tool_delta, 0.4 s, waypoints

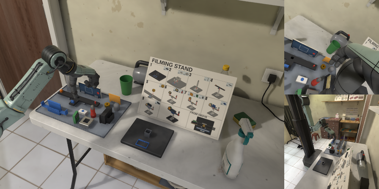R -254 673 890, 0 100 0, 62 0 78, 81, tips 20 5 149, 31 103 150, 8 107 150, -13 49 80. Camera 862, 1 62 79, 100 -2 0

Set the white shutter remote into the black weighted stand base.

R551483573500500511469t500517500i500486500m500483500r500500500
